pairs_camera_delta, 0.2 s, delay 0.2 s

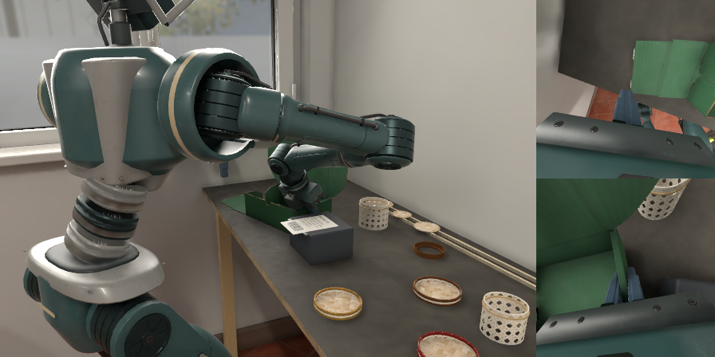R 125 102 1105, 42 70 57, 65 21 -73, 9. L -144 -17 1348, 3 96 28, 52 23 -83, 0. Base. Camera 454, -2 -96 -29

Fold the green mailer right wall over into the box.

R: position x=+2 y=+3 z=-3 rotation rx=-0.1 ry=+0.1 rz=+0.0 grip=-2 | L: position x=+21 y=+31 z=+26 rotation rx=-0.1 ry=-9.1 rz=-2.1 grip=+4 | base forward=+0 left=+0 turn_left=+0.0
